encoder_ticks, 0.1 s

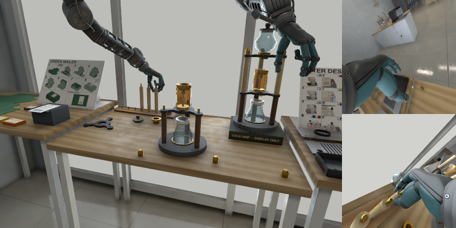R joints -31 -3 -97 52 104 38 -113, -255 187 891, 2 6 -100, 26 97 6, 14, tips 15 31 124, 24 59 125, 6 61 125, -10 40 64. L joints -5 59 -25 115 23 -51 46, 449 327 1073, 0 -1 -100, -100 1 0, 69, tips 15 -5 125, 24 -89 126, 6 -89 125, -10 -40 66. Torso joints 659. Base. Camera 859 -290 1146, -84 44 -32, 46 89 1
1699,2008,943,2638,3237,2484,762,14,15,31,124,24,59,125,6,61,125,-10,40,64,1986,2717,1768,3358,2307,1472,2569,69,15,-5,125,24,-89,126,6,-89,125,-10,-40,66,659,0,0,2048

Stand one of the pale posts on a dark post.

1692,2016,953,2654,3237,2483,746,0,17,51,117,22,49,122,6,52,121,-10,40,61,1986,2717,1768,3358,2307,1473,2569,69,15,-5,125,24,-90,126,6,-89,125,-10,-40,66,659,0,0,2048
